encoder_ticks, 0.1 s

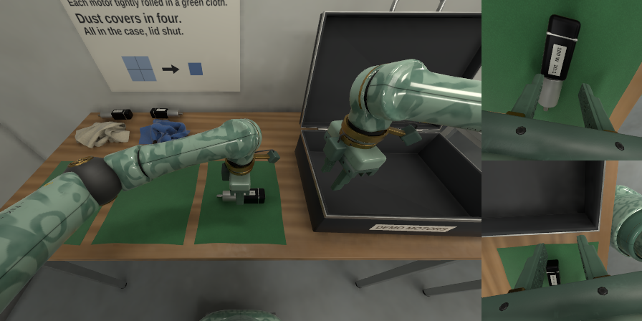R joints 104 53 -92 123 129 -109 7, 416 -214 179, 0 1 -100, -99 -14 0, 41. L joints 73 11 -77 95 108 -123 31, 444 1 63, -1 1 -100, -100 0 1, 48. Torso joints 290. Base. Head 0 49. Camera 164 -2 522, 66 0 -75, 0 -100 0
3231,2654,1006,3448,3511,803,2127,41,2883,2179,1175,3124,3280,644,2404,48,290,0,0,2048,2047,2602

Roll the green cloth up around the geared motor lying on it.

3222,2581,982,3485,3470,844,2256,37,2877,2241,1160,3229,3292,649,2448,41,290,0,0,2048,2047,2602
